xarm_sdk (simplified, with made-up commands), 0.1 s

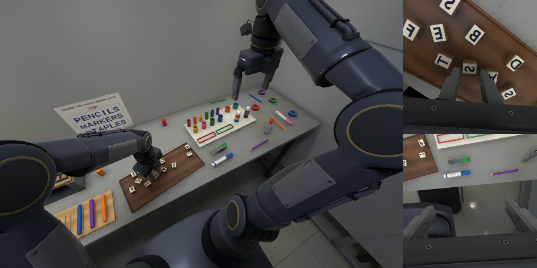R 336 -365 377, 0 0 -100, 0 -100 0, 110. L 392 10 51, 0 0 -100, 62 -78 0, 31. Base. Camera 41 -37 648, 58 -30 -76, -46 -89 0
right.set_servo_cartesian([336.1, -365.2, 376.6, -179.9, 0.1, -0.1])
right.set_gripper_position(850)
left.set_servo_cartesian([392.0, 10.0, 51.0, -180.0, 0.2, 38.3])
left.set_gripper_position(238)
base.move(0.0, 0.0, 0.0)

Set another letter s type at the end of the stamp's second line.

right.set_servo_cartesian([336.0, -365.4, 376.6, -179.9, 0.0, -0.1])
left.set_servo_cartesian([391.9, 9.9, 47.2, -180.2, 0.1, 38.1])
base.move(-0.1, 0.1, 0.0)
